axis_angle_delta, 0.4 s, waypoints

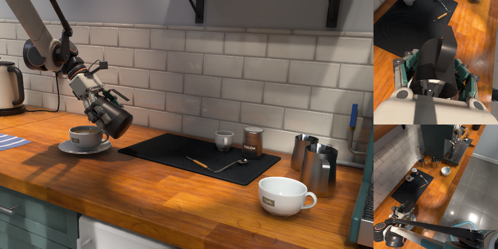R 492 582 116, 55 -39 -74, -57 -82 1, 87. Camera 391 -579 391, 27 93 -24, 96 -27 4

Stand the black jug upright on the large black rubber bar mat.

position: 1.1 -0.4 0.0; rotation: 0.57 0.82 0.00 17.5; gripper: 7.8
